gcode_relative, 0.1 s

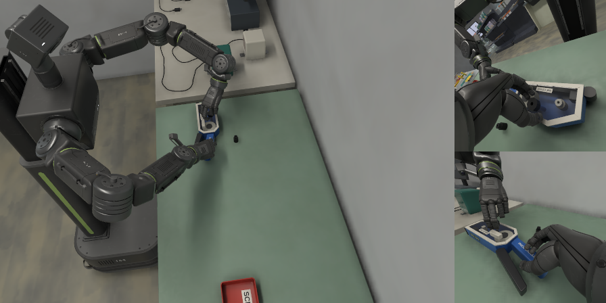R 484 -98 45, -10 63 -77, 97 22 5, 21, tips 13 22 105, 20 56 105, 5 56 105, -9 33 56, -18 33 50. L 524 49 52, 0 0 -100, 65 76 0, 36, tips 13 -15 104, 20 -64 105, 5 -64 105, -8 -34 56, -18 -33 50. Base. Camera 538 -912 1080, 2 60 -80, 99 -12 -6

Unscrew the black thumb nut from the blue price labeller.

T1 G91 G1 X0.0 Y0.0 Z0.0 A0.0 B0.0 C0.0 S22.2
T2 G91 G1 X-0.1 Y-0.9 Z0.4 A-0.2 B-0.1 C0.5 S27.6
T2 M100 (thumb) 0.0 -2.5 0.0
T2 M100 (index) 0.0 2.0 0.0
T2 M100 (middle) 0.0 2.5 0.0
